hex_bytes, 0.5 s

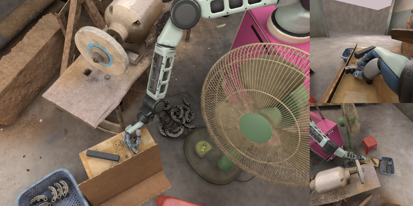R -89 1088 400, 0 72 -69, -94 -24 -24, 18, tips 13 23 105, 17 51 106, 3 56 107, -10 52 102, -23 54 92. Camera 1362, 1 87 50, 100 -1 0

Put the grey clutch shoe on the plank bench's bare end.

89784774E800800800F7580C8D07B38017997D18097A07E58008008008007D7800
